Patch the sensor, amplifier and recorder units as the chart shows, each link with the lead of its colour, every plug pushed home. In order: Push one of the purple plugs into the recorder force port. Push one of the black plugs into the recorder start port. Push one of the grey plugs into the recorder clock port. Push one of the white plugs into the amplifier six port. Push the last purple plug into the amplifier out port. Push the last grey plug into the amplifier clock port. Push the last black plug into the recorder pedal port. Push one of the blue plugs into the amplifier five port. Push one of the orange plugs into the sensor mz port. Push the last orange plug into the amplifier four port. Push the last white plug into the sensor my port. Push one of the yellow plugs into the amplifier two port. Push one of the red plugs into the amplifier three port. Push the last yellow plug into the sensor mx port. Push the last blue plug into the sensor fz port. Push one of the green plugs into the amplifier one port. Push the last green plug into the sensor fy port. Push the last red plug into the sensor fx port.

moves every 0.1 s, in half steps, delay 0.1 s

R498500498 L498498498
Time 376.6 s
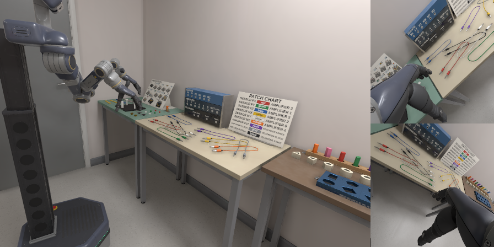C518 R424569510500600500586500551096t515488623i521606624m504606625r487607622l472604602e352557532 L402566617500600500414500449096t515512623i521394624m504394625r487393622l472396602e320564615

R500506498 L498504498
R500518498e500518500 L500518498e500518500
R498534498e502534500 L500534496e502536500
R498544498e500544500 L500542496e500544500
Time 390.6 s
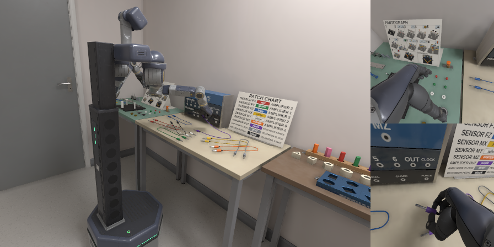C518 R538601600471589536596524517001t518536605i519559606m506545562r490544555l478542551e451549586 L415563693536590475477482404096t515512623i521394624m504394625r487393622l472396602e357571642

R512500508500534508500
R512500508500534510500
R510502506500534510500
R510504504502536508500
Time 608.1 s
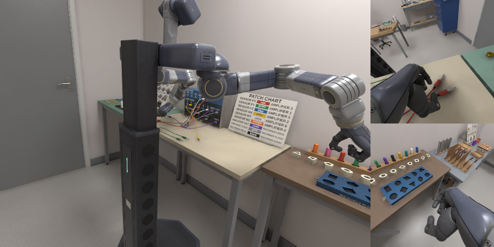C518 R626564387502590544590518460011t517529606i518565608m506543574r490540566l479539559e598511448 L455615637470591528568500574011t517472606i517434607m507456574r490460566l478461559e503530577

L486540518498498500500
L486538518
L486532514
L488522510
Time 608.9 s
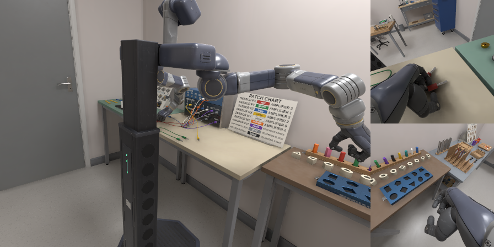C518 R626564387502590544590518460011t517529606i518565608m506543574r490540566l479539559e598511448 L453625643471591528570501571011t517472606i517434607m507456574r490460566l478461559e494541582

L506506508
L502504504500504498500
L498502500500504500500
hold
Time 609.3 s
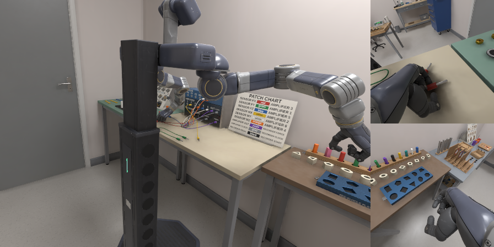C518 R626564387502590544590518460011t517529606i518565608m506543574r490540566l479539559e598511448 L454626644472591529573501568011t517472606i518434608m507456574r490460566l478461559e494542582

L500500498
hold
hold
hold
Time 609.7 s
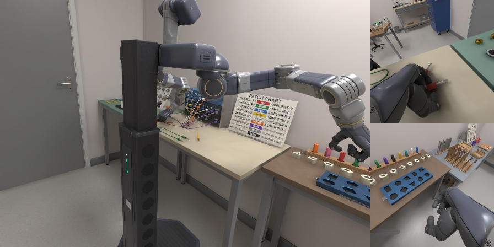C518 R626564387502590544590518460011t517529606i518565608m506543574r490540566l479539559e598511448 L454627644472591529573501568011t517472606i518434608m507456574r490460566l478461559e494542581

hold
hold
L500500504500504498500
L502500508500508498500t500499500
L500504504502506500500t500496499i500504498r500500499
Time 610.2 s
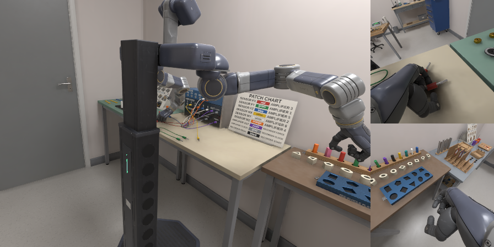C518 R626564387502590544590518460011t517529606i518565608m506543574r490540566l479539559e598511448 L455627645473592530575500566011t517472606i518434608m507456574r490460566l478461559e494542581

L494506496500504500500t500493498i501507497m500500497r500500497l501500497
L492504494500504500500
Lt500495498i501505498m500500497r500500497l501499497
Lt499504502i499496502m500500502r500500502l500500502
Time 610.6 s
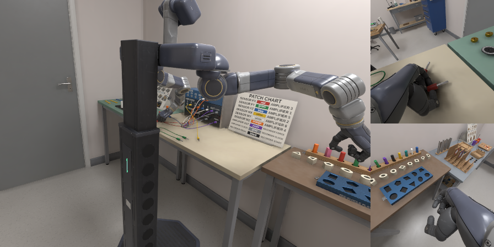C518 R626564387502590544590518460011t517529606i518565608m506543574r490540566l479539559e598511448 L454627645474591531577500564002t518466604i518440606m507456571r490460563l479461557e496541580

Li499495503l500500502
Lt500506503i499495503r500500503
Lm500500502r500500503l500500501
L498500500i499497502r500500501
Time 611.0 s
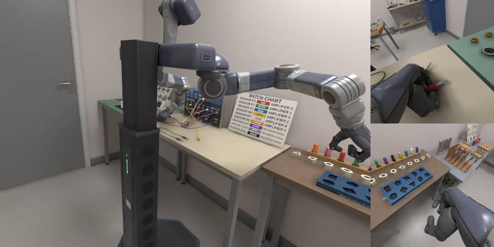C518 R626564387502590544590518460011t517529606i518565608m506543574r490540566l479539559e598511448 L454627645474591531577500564008t518470606i518437608m507456574r490460566l479461559e496541580

Lt499503502
hold
Lt499501501
Li500499500
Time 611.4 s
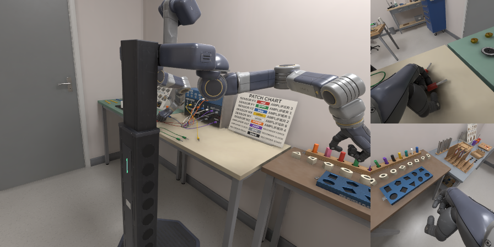C518 R626564387502590544590518460011t517529606i518565608m506543574r490540566l479539559e598511448 L454626645474591531577500564010t518471607i517435609m507457574r490460566l478461559e496541580

Lt499500500
Lt499499500i500502500
L496506498496500496500t500495498i501505498m500500499r500500499
L494508496490500492500t501488494i502512494m500500497r500500497l501500498
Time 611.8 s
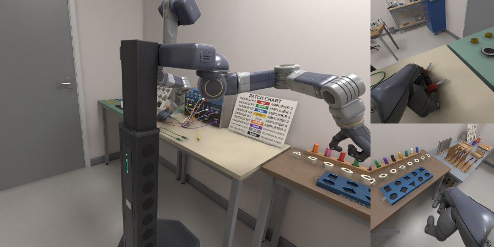C518 R626564387502590544590518460011t517529606i518565608m506543574r490540566l479539559e598511448 L454627645475592530577500564008t518470607i518437608m507457574r490460566l478461559e496541581

L494508496490500492500t502480490i504518489
Lt502481490i504517489m500500497r500500497l501499497
Lt502483492i503516491m500500497r500500497
Lt502483492m500500497r500500497l501500498
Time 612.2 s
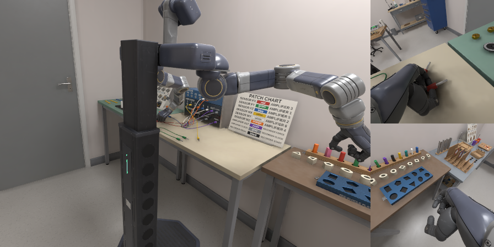C518 R626564387502590544590518460011t517529606i518565608m506543574r490540566l479539559e598511448 L454627644478594526577500564000t518463603i519441605m507457570r490460562l479460556e494541582

Lm500500497r500500497l500500498
Lt502482490i503518490m500500497r500500497l500500498
hold
Lm500500497r500499497l500499498
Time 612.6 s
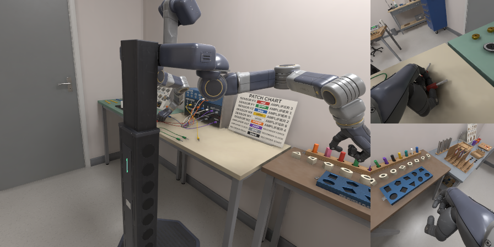C518 R626564387502590544590518460011t517529606i518565608m506543574r490540566l479539559e598511448 L454627644478594526577500564000t518463604i519441606m507456567r490460559l479460554e494541582

hold
hold
Li504519489m500499498r500499499l500499499
hold
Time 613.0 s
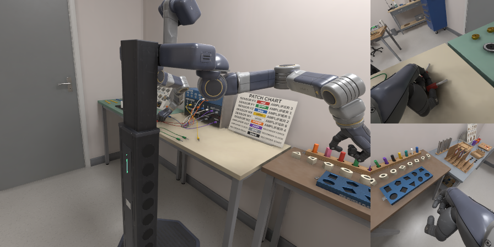C518 R626564387502590544590518460011t517529606i518565608m506543574r490540566l479539559e598511448 L454627644478594526577500564000t518463604i519441606m507456564r490459557l478459552e494541582

L498492498
L498472498t502482489r499499499l500500499
L498442500t502484491i504518490m500499499
L498418500t501488494i503514493r500499498l500499499
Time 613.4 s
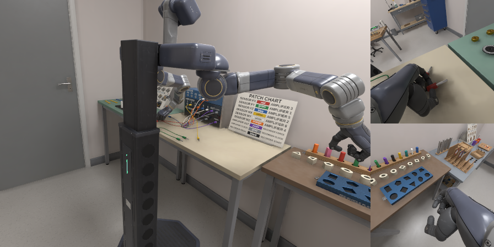C518 R626564387502590544590518460011t517529606i518565608m506543574r490540566l479539559e598511448 L454621644478594526577500564000t518463605i518441607m507455563r490458556l478458551e497535581

L504408500500504500500t500492496i502510495m500499499r500499499l500499499
L512406500500512500500
L522424502500520502500
L530448504500528502500e534460470
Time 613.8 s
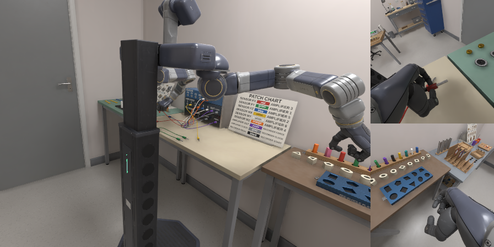C518 R626564387502590544590518460011t517529606i518565608m506543574r490540566l479539559e598511448 L457602645481594529583500556001t518464605i518441608m507454562r490457555l478457550e505522576

L534466504500534502500t501491496m500501501l501501501e534464464
L534476504502534502500
L534480504502534502500
L536480506500534502500
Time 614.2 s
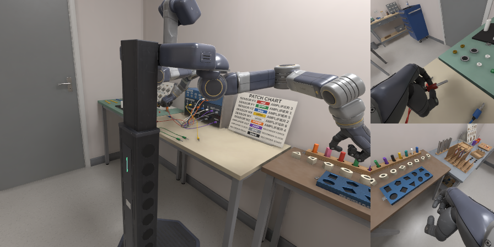C518 R626564387502590544590518460011t517529606i518565608m506543574r490540566l479539559e598511448 L465595646488593534594501533001t518464605i518441608m507455563r490457555l478458551e512515568

L536478506502534502500
L534476506502534500500
L534474506502534500500
L534474506502534500500
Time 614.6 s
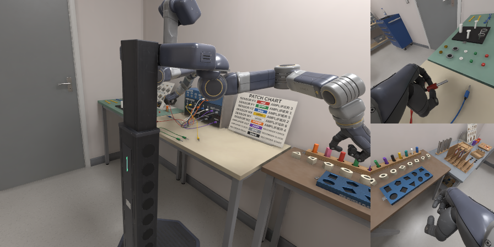C518 R626564387502590544590518460011t517529606i518565608m506543574r490540566l479539559e598511448 L474590648496593537600501507001t518464605i518441608m507455563r490457555l478458551e516509561

L536472506502534500500
L536474506502534502500
L534478506502534502500
L534482506502534500500
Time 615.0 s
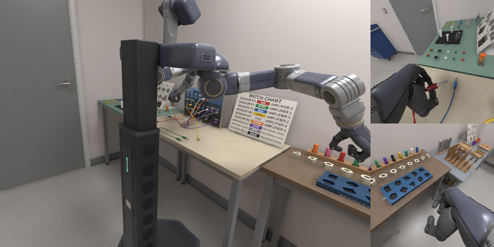C518 R626564387502590544590518460011t517529606i518565608m506543574r490540566l479539559e598511448 L483584649505592538598503480001t518464605i518441608m507455563r490457555l478458551e518503555

L534488506502534500500
L534492506502534500500
L534498506502534500500
L534506508502534498500
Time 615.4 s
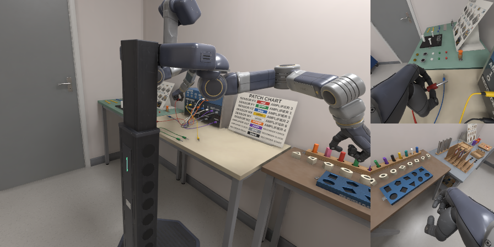C518 R626564387502590544590518460011t517529606i518565608m506543574r490540566l479539559e598511448 L492583650515592536589503455001t518464605i518441608m507455563r490457555l478458551e518498552

L536512508502534498500
L536516508502534500500
L540526512502534500500
L546536520500532498500
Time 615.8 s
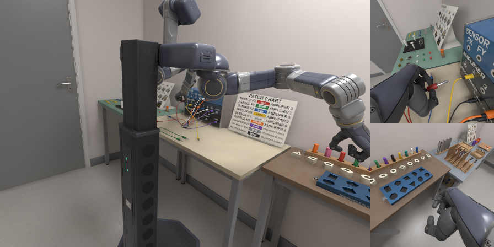C518 R626564387502590544590518460011t517529606i518565608m506543574r490540566l479539559e598511448 L501587652524592532574504433001t518464605i518441608m507455563r490457555l478458551e516496555

L548548528500524498500t502491496
L546554538t502489494i502512493
L540544538500502500500t502486493i503514492
L534524532t502484491i504516490
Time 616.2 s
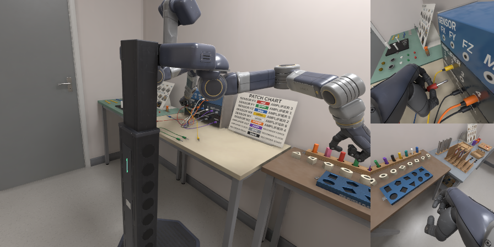C518 R626564387502590544590518460011t517529606i518565608m506543574r490540566l479539559e598511448 L512598660528592529566503425001t518464605i518441608m507455563r490457555l478458551e516507561

L520508518t502483491i504517490
L506500506t502488494i503513493m500499499
Lt501492496i502509495l500500499
hold
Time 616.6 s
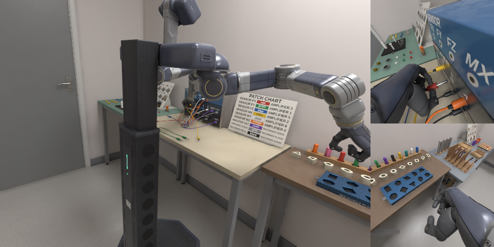C518 R626564387502590544590518460011t517529606i518565608m506543574r490540566l479539559e598510447 L515599662528591529567503425001t518463605i522441608m507454562r490457555l478458551e516510562

Li498510494
Lm500501501l500500501
hold
hold
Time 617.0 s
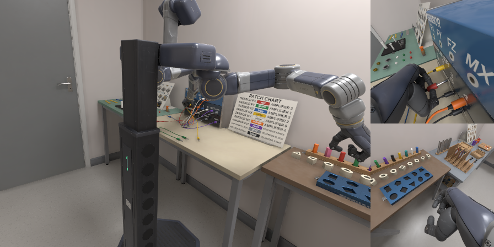C518 R626564387502590544590518460011t517529606i518565608m506543574r490540566l479539559e598511448 L515599662528591529567503425001t519464605i518441608m507455563r490457555l478458551e516510562

L498500498
L500504500
L502508502
L502508504
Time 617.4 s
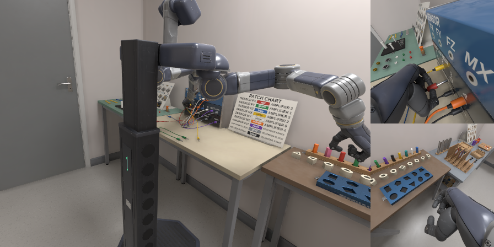C518 R626564387502590544590518460011t517529606i518565608m506543574r490540566l479539559e598511448 L516600662528591529567503425001t519464605i518441608m507455563r490457555l478458551e516511562

L502504504
L502500504
L504496504
L504494504498498504500
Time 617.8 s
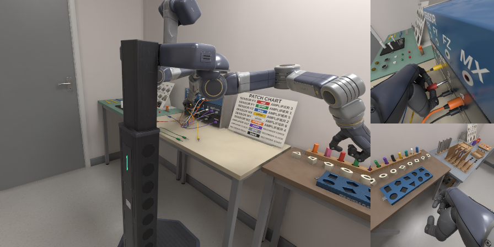C518 R626564387502590544590518460011t517529606i518565608m506543574r490540566l479539559e598511448 L517600663528591529567503425001t519464605i518441608m507455563r490457555l478458551e516512563

L504492504494496506500
L506490502492494506500
L504490504494494506500
L504494504e502516502
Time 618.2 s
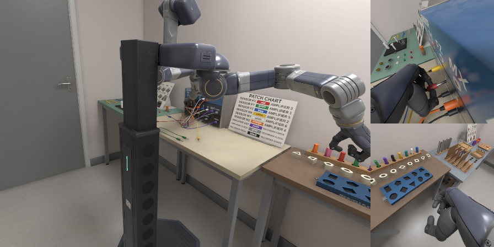C518 R626564387502590544590518460011t517529606i518565608m506543574r490540566l479539559e598511448 L518598664522594526569503428001t519464605i518441608m507455563r490457555l478458551e515513564

L504496504498500502500e504518496
L504496504
L504498506
L506498506t501491496e500514500
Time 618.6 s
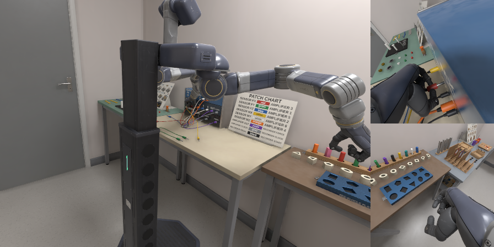C518 R626564387502590544590518461011t517529606i518565608m506543574r490540566l479539559e598511448 L519598665521595525570503428001t518464605i518441608m507455563r490457555l478458551e516516564

Lt502488494i503512493
L504498504t502486493i503514491
Lt502484491i503517489
Lt503483490i502518488
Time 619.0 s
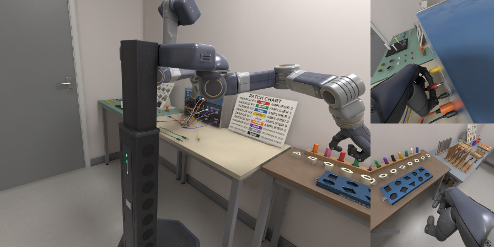C518 R626564387502590544590518461011t517529606i518565608m506543574r490540566l479539559e598511448 L520598666521595525570503428000t518463605i519441608m507455563r490457555l478458551e516517564

Lt503481488i503520486
Li504519487
L502498502
L506498504
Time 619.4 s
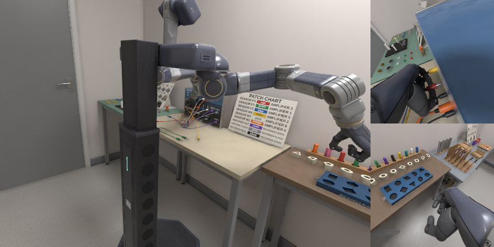C518 R626564387502590544590518460011t517529606i518565608m506543574r490540566l479539559e598511448 L520598666521595525569503428000t518463604i519441608m507455563r490457555l478458551e516517564

L508498506
L510498506
L510498508
L512498510
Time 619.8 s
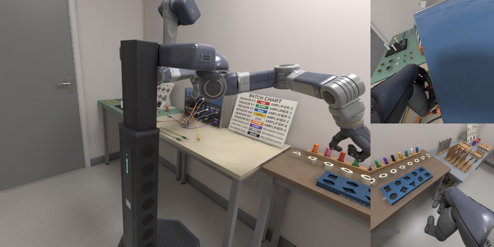C518 R626564387502590544590518461011t517529606i518565608m506543574r490540566l479539559e598511448 L521598667521595525570503429000t517463604i519441608m507455563r490457555l478458551e515519565

L516496512
L520496514
L522498516
L524498518502502498500
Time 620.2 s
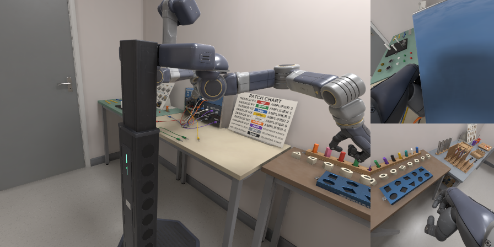C518 R625564387502590544590518461011t517529606i518565608m506543574r490540566l479539559e598511448 L522598668520595525570503429000t515463604i519441607m507455563r490457555l478458551e514520566

L522496516
hold
L510496506
hold
